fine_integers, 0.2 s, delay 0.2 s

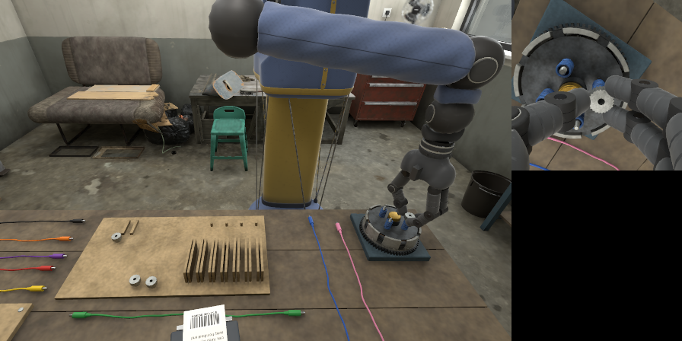R 730 192 117, 1 4 -100, 86 51 3, 11, tips 0 -17 176, 15 17 178, -15 17 178. Base. Camera 1228 -191 579, -82 -1 -57, -2 100 1
73012,19231,11688,-15549,-27184,-628,1076,0,-1666,17574,1517,1657,17751,-1517,1665,17785,0,0,0

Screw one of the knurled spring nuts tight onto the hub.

73003,19173,11603,-17298,-26108,-606,0,0,-1106,17417,1517,1057,17545,-1517,1243,17654,5,1,2
